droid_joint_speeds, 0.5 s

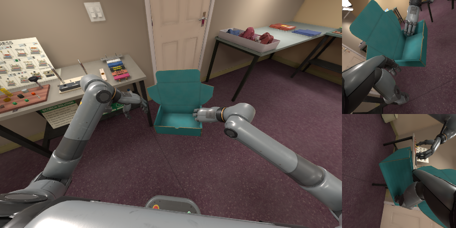R joints 16 58 -32 130 53 -47 -48, 534 -115 832, 64 2 -77, -2 100 1, 4, tips 15 39 122, 25 58 124, 6 59 124, -14 60 121. L joints 11 38 -1 130 61 -93 -12, 490 213 881, 1 0 -100, -63 77 -1, 64, tips 17 -7 123, 27 -87 125, 6 -87 125, -16 -87 121. Torso joints 556. Base. Head 6 49. Camera 128 8 1309, 66 6 -75, 10 -100 0

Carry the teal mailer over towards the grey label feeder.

[0.00, 0.00, 0.00, 0.00, 0.00, 0.00, 0.00, 1.00, 0.000, 0.000, 0.000, 0.000, 0.000, 0.000, 0.000, 0.000, 0.000, 0.000, 0.000, 0.000, 0.00, 0.00, 0.00, 0.00, 0.00, 0.00, 0.00, 0.33, 0.000, 0.000, 0.000, 0.000, 0.000, 0.000, 0.000, 0.000, 0.000, 0.000, 0.000, 0.000, 0.000, 0.330, -0.020, -0.257, 0.00, 0.00]
